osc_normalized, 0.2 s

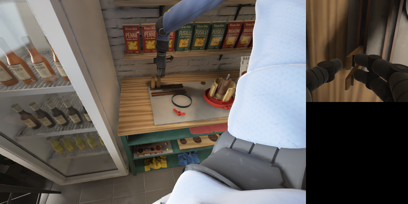R 769 -560 153, 22 -11 -97, -87 43 -24, 20, tips 0 -38 177, 15 4 174, -15 4 174. Base. Camera 123 -54 639, 60 -41 -68, -57 -82 0

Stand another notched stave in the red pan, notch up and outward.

[0.000, 0.000, -0.146, -0.008, -0.011, -0.014, 0.74, 0.000, 0.000, 0.000, 0.000, 0.000, 0.000, 0.000, 0.000, 0.000, 0.000, 0.000, 0.000]
